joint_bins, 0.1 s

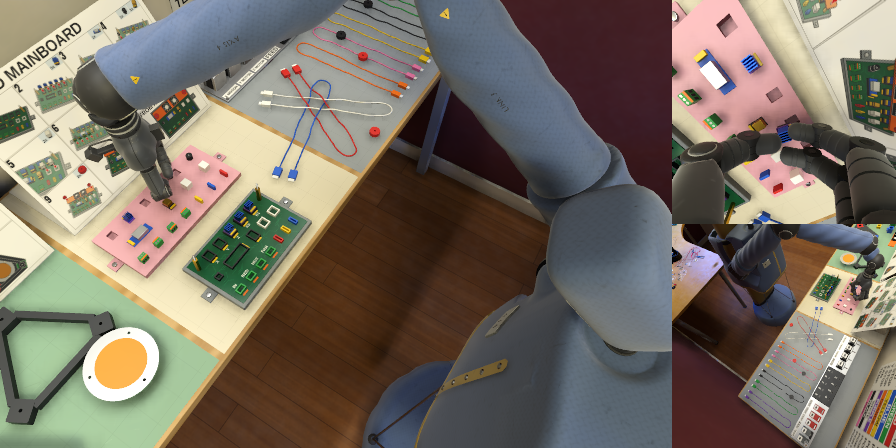R joints 135 -4 -144 82 -47 53 -154, 842 39 783, -5 -11 -99, 83 -56 2, 2, tips 0 -14 159, 15 14 161, -15 6 158. Torso joints 320. Base. Camera 233 352 1618, 27 -44 -85, -83 -56 3

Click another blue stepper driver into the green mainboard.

124 135 141 130 111 122 156 0 128 128 128 128 128 128 128 128 128 129 128 128 128
